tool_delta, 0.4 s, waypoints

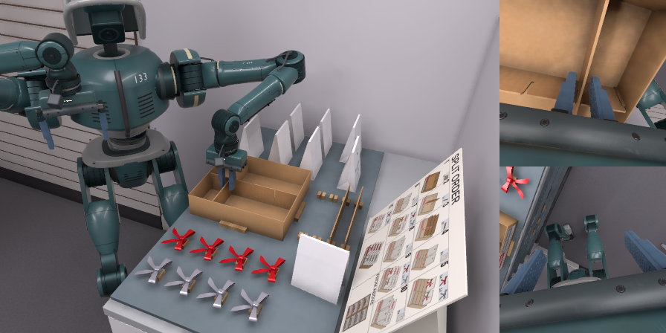R -396 471 820, 0 100 0, -93 0 -37, 110. L -59 708 966, 0 100 1, -92 0 39, 20. Base. Camera 778, 1 55 83, 100 -1 0

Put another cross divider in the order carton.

R500500500 L500481463500501500500 B500500500
